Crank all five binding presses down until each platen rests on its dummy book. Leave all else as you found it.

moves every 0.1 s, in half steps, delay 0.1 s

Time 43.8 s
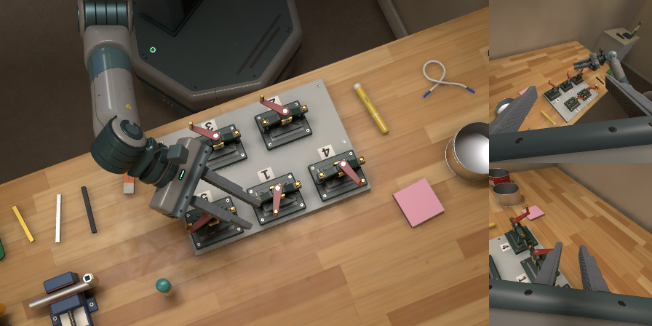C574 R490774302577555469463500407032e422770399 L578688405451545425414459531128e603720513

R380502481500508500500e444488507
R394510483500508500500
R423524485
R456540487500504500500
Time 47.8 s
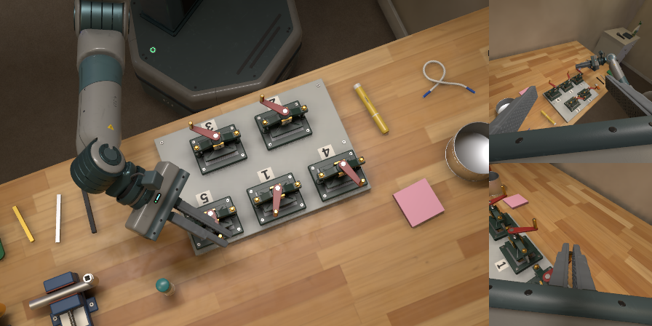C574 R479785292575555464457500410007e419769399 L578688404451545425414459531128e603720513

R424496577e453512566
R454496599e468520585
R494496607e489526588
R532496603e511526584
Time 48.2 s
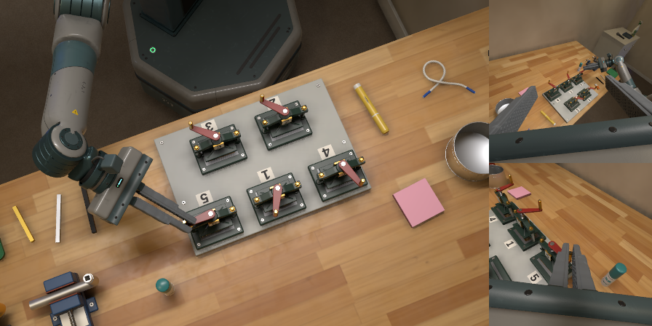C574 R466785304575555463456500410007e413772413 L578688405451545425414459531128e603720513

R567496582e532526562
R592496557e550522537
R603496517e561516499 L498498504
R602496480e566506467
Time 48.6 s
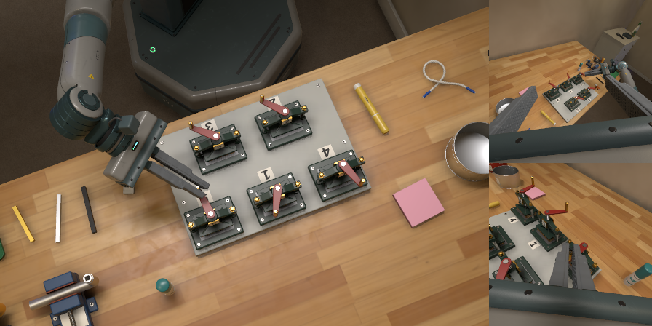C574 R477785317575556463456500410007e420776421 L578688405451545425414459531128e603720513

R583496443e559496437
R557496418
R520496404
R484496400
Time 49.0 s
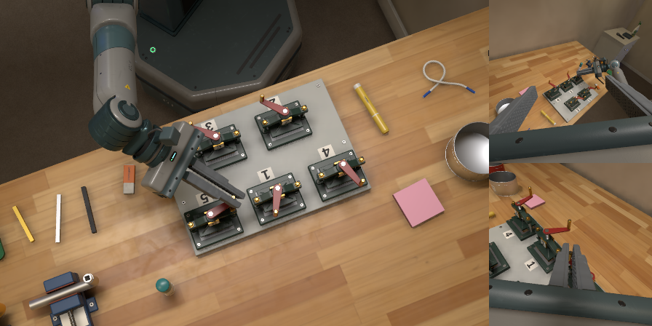C574 R491785307575556464457500410007e427775408 L578688405451545425414459531128e603720513

R445496416e483470429 L498498504
R417496439e468474451
R399496476e453484484
R393496514e443492515
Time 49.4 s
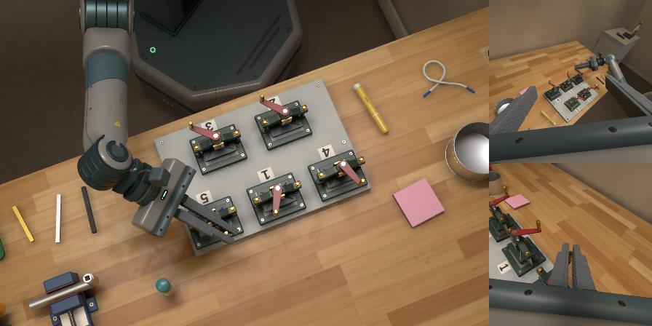C574 R482785293575555464457500410007e422770399 L578688405451545425414459531128e603720513

R407496554e446506548
R430496585e455516572
R468496603e475524587
R504496607e495526589
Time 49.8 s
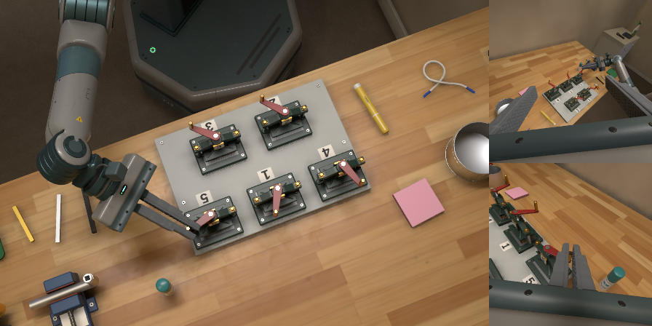C574 R467785301575555464456500410007e414772410 L578688405451545425414459531128e603720513

R540496594e516524574 L503498503
R563496572e531520555
R568496543e537516530
R562496522e536510510
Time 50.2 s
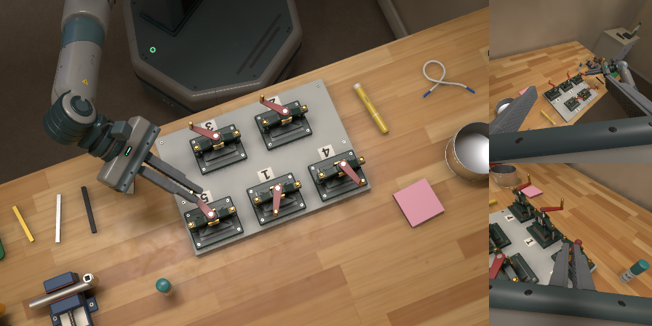C574 R473786316575556464456500410007e418776421 L578688405451545425415459531128e603720513

R538496508
R519496505
hold
hold
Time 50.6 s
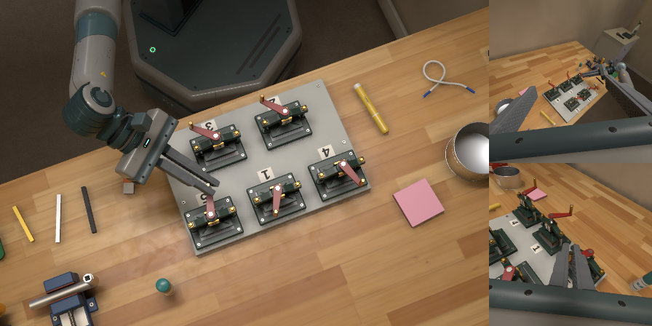C574 R478786317574556463456500410007e420776422 L577688405451545425414459532128e603720513

hold
R517496505499498498511
hold
R511496504 L501498504
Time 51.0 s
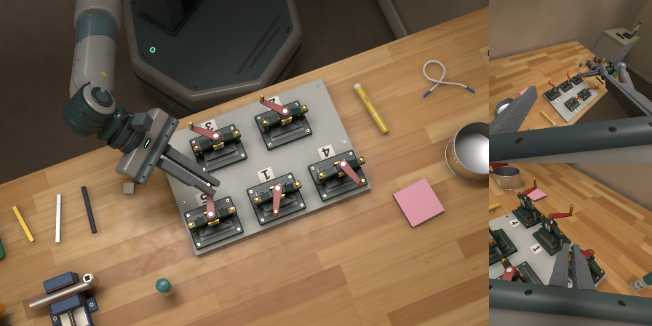C574 R478786317574556463456500410007e420777422 L578688405451545425414459531128e603720513

R511496504
hold
hold
R494484502500500500514
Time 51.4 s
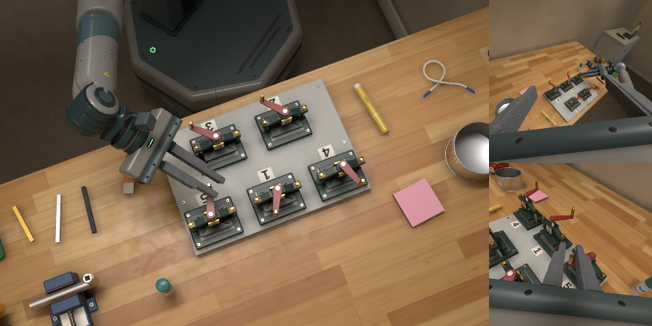C574 R480785317575555464457499410018e421777421 L579688405451545425414459531128e603720514

R480458504
R469432507e478490479
R464414513e473488476 L498498504
R456406522499500498540e465486479 L502498506
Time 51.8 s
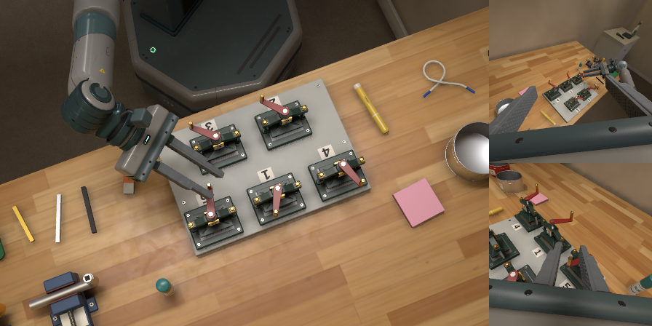C574 R477778318575555464457499410032e417775419 L578688405451545425414459531128e603720513

R440406533499500498540e452484488
R428418538500500500538e443482497
R426432536e446482500
R444454530
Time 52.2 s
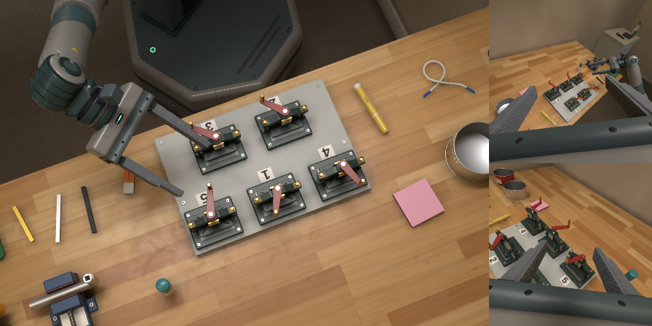C574 R466763323575555463456499410100e408772418 L578688405451545425415459531128e603720513

R468474518
hold
hold
hold
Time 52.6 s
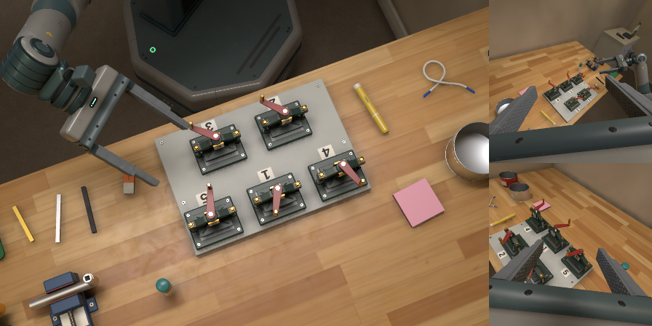C574 R461759326575555464456500410100e405771419 L578688405451545425414459531128e603720513

hold
hold
L498498504
R497498503
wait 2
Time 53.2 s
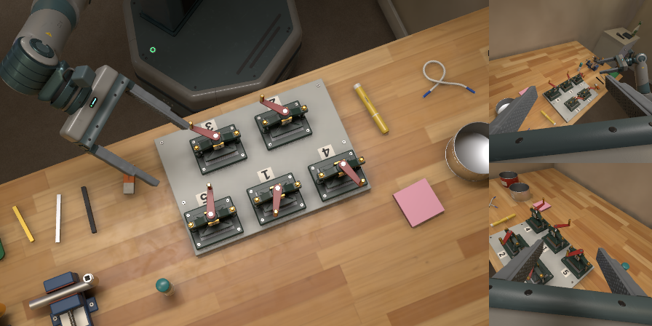C574 R461759325575555464457500410100e405771419 L578688405451545425414459531128e603720513

R500498503
hold
hold
hold
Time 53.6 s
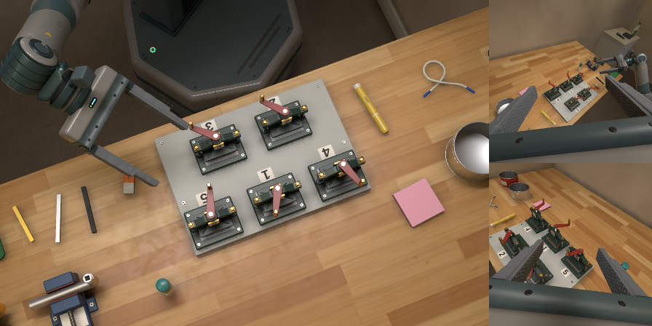C574 R461759325575555464457500410100e405771419 L578688405451545425414459531128e603720513

hold
hold
hold
hold
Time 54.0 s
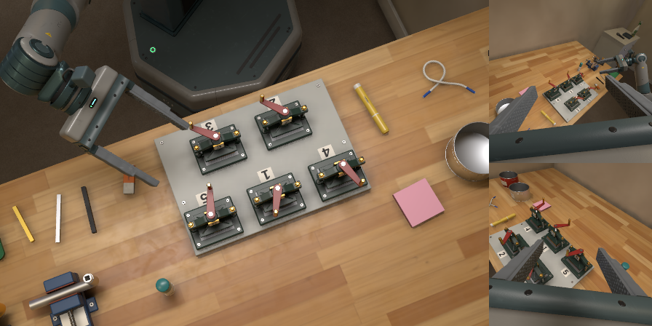C574 R461759325575555464457500410100e405771419 L578688405451545425414459531128e603720513

done
